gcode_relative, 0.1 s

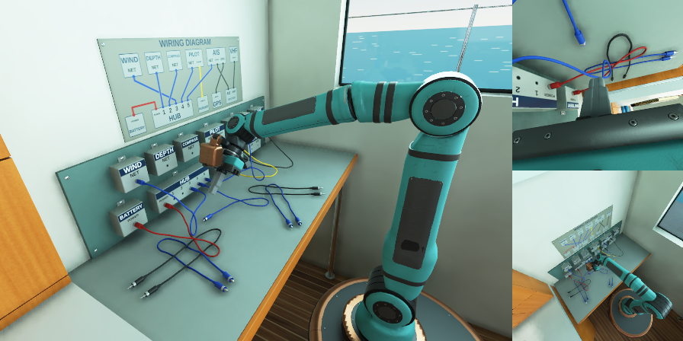R 612 146 108, 8 70 -71, -99 12 0, 0. Camera 107 696 531, 47 -76 -44, -86 -51 -4

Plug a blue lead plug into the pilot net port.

G91 G1 X-0.5 Y2.3 Z-14.2
